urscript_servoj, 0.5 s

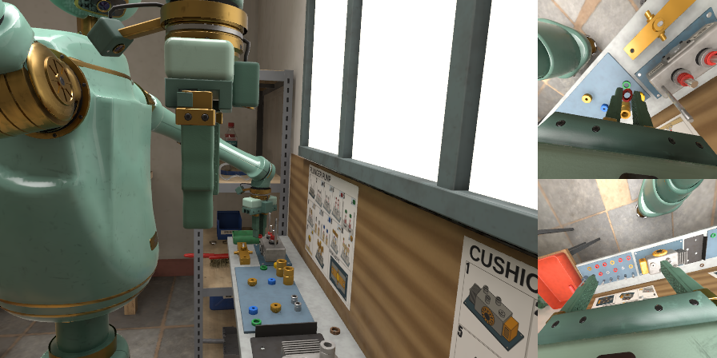R joints 17 136 -17 130 150 -76 40, 276 -401 414, 0 0 -100, 0 100 0, 110. L joints 57 70 -79 99 98 -82 1, 394 411 117, -1 0 -100, 80 59 -1, 17. Torso joints 436. Base. Camera 299 -715 480, 11 98 -16, 99 -10 3
servoj([0.3000, 2.3820, -0.2980, 2.2695, 2.6156, -1.3339, 0.6894]) # right
rq_move(0) # right
servoj([0.9979, 1.2204, -1.3772, 1.7276, 1.7104, -1.4399, 0.0141]) # left
rq_move(215) # left
set_torso([0.436])
set_base([0.000, 0.000, 0.0000])

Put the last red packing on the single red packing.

servoj([0.2984, 2.3820, -0.2972, 2.2686, 2.6154, -1.3340, 0.6895]) # right
servoj([1.0411, 1.2158, -1.3005, 1.3369, 1.8716, -1.4945, -0.2155]) # left
rq_move(219) # left
set_base([0.000, 0.000, -0.0004])
